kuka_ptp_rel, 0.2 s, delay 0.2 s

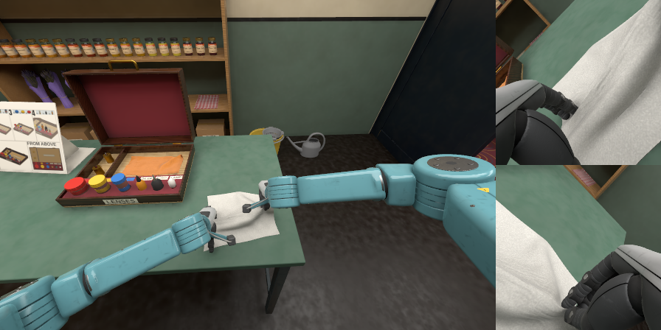R joints 79 29 -103 102 -147 69 -90, 504 -96 68, 0 0 -100, 100 0 0, 0, tips 13 41 122, 22 50 125, 4 51 126. L joints 41 26 -68 104 8 -80 69, 456 83 13, 1 0 -100, -100 0 -1, 96, tips 15 10 124, 21 -103 125, 4 -109 124. Torso joints 371. Base. Head -5 42. Camera 131 -7 594, 74 -6 -67, -9 -100 0

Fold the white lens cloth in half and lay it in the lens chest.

L: PTP_REL {A1 0.89, A2 -0.71, A3 0.50, A4 -1.84, A5 0.83, A6 0.73, A7 -0.91}
